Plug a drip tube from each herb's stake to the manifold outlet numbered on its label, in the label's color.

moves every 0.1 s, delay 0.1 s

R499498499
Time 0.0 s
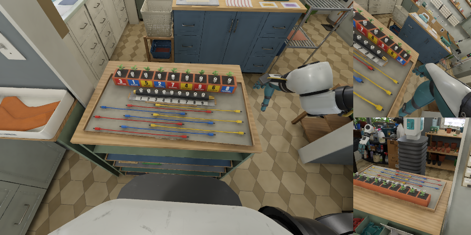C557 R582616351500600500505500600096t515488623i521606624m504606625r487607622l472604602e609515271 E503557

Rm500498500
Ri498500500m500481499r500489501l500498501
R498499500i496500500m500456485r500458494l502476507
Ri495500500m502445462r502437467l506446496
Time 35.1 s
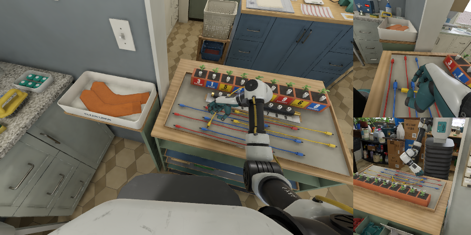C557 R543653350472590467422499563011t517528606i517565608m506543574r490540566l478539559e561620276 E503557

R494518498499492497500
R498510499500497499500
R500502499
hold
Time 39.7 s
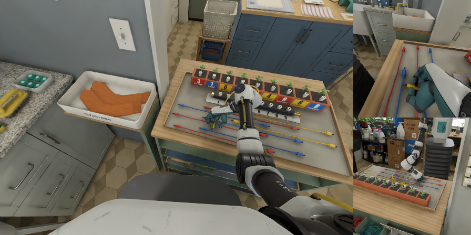C557 R544667345481588457414506550002t518534606i519558608m506544566r490541558l479540553e557618280 E503557

hold
Rt500504498i501495497r500500499
Ri501494497m500500499r500500498l500501499
Rt500505498m500500498r500501498
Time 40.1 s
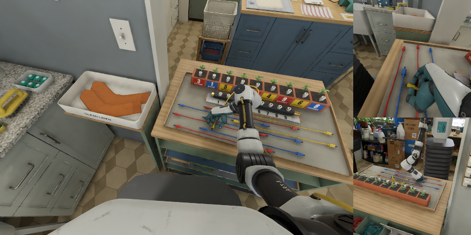C557 R544668345481588457414506550003t518534606i518558608m506545566r490542558l479541553e557618280 E503557

Rt500503499i501497499m500500499r500501500
R499501499t500501500i500500501m500500501r500500501l500499501
Rt500498500i500502500l500499501
R499501499t500495500i499505500
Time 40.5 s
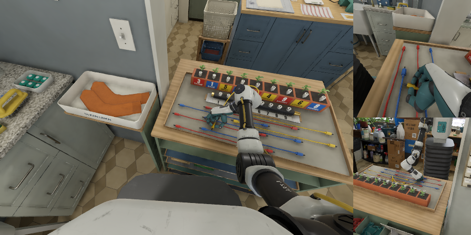C557 R544668345481588457414506550003t518533606i519558608m506545565r490542558l478541552e557618280 E503557

hold
Rt500499500i499504500m500500501r500500501l501500501
Rm500499504r500499505l501499504
Rm500500506r500498506
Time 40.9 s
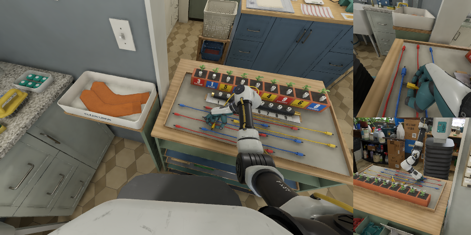C557 R544669345481588457414506550009t518530606i518563608m506545566r490542559l478541553e557618280 E503557

R499500499m500500506r499499507l500499504
R499501499m500500504r499499506
R499501499r499500505l500500502
Rm500500502
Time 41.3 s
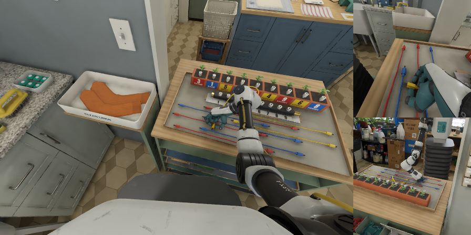C557 R544669345481588457414506550009t518530606i518564608m506544572r490540566l478539558e557618280 E503557

Rr500501502
Ri500499500m500500501l501500501
hold
hold
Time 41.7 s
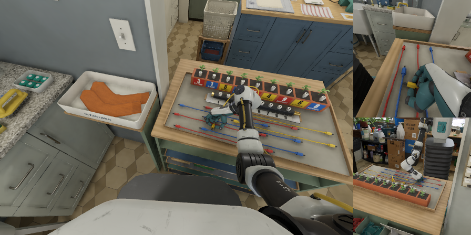C557 R544669345481588457414505550009t518530606i518564608m506544574r490540568l479539559e557618280 E503557

Rt500505500i501495500r500500499
Rr500500498
Ri501495500
Rt500498500i500499500
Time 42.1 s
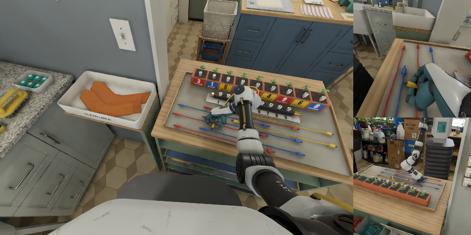C557 R544669345481588457414505550003t518534606i518561608m506543574r490540567l479539559e557618280 E503557

R499500499t500506496i501491495m500500499r500500498l500500499
Rt501515491i503484490m500500497r500500497l500500497
R499500499t502522487i504479486m500500497
Rm500500497r500500497l501500497
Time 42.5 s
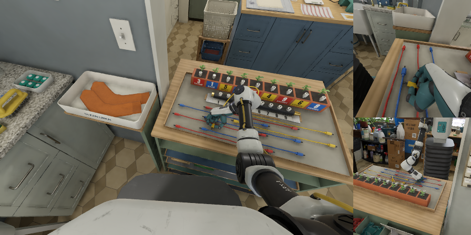C557 R544670345481588457414505550000t518535605i518558607m506543572r490540565l479540558e557618280 E503557

R500498499500500500500m500500497r500500497
R500494499i504480487m500500497l501501498
R500491498t503520488m500500497r500500497l500500498
R499489499t502517490i503482489m500500497r500500497l500500498
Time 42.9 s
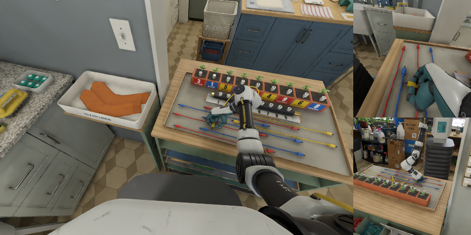C557 R544668345481588457414505550000t518536605i519558607m506543568r490540562l479540555e557618280 E503557

R498487499t502512493i503486492m500500497l500500498
R498486499t501509496i502490495m500500497r500501497l500501498
R499487499l500501498
R499488499m500501498r500501497
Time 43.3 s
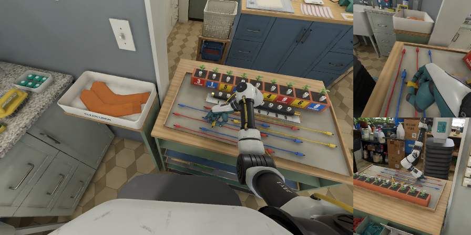C557 R544664345481588457414505550000t518536605i518558608m506543565r490540559l479540553e558618279 E503557

R499490499
hold
Ri501489494m500501500r500502499l500501499
hold
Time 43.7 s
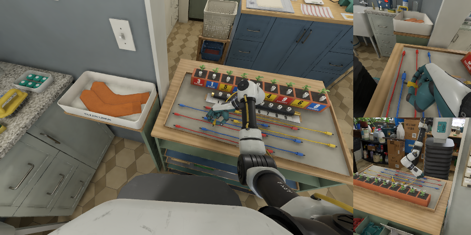C557 R544661345481588457414506550001t518536606i519558608m506544563r490541556l478541551e558618279 E503557

hold
hold
R501485505506499498500
R504473512512499495500
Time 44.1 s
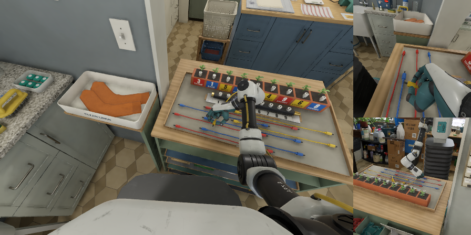C557 R544660345481589458414505550001t518536606i518558608m506545563r490543556l478542550e558618279 E503557

R508471518518498492500
R510477522523497491500
R510481523525497491500
R510484521525497490500
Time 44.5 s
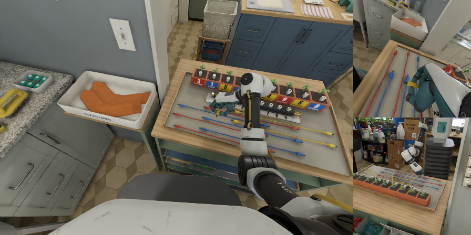C557 R549650355493599485412501548001t518536606i518558608m506545563r490543556l478542550e559619278 E503557

R510485521525497490500
R508486520525497490500
R508487520525498490500
R508487520525498490500
